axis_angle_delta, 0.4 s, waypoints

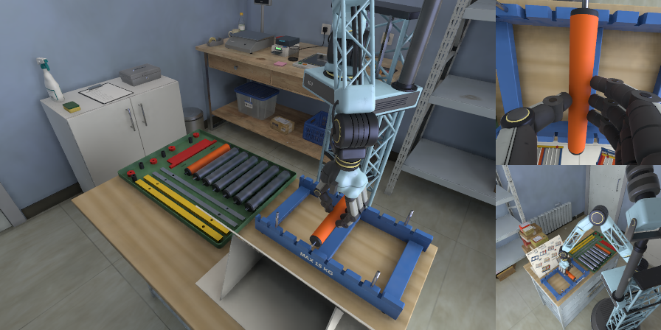R 405 486 111, -6 -3 -100, -46 89 0, 24, tips 0 -22 174, 30 25 178, 0 25 178, -30 25 178. Base. Camera 860 930 715, -30 -74 -60, -93 38 0

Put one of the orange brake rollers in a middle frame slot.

position: -0.1 -0.2 -0.6; gripper: 0.9; thumb: 0.0 2.3 -1.0; index: 0.0 -1.4 -0.4; middle: 0.0 -1.4 -0.4; ring: 0.0 -1.4 -0.4
base: 0.0 0.0 0.0
